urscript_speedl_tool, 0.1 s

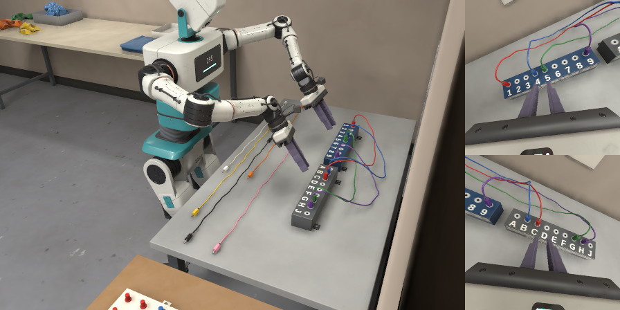R 241 820 1256, 52 81 -28, -27 -16 -95, 23. L 400 820 1574, 52 82 -24, -60 15 -79, 23. Base. Camera 923, -1 52 85, 100 2 0

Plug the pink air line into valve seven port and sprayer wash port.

speedl(in_tool([-0.106, 0.128, -0.015, 0.01, -0.39, -0.62]), a=5) # right
rq_move(204) # right
speedl(in_tool([-0.048, 0.049, -0.023, 0.00, -0.41, 0.61]), a=5) # left
rq_move(207) # left
set_base([0.000, 0.000, 0.00])
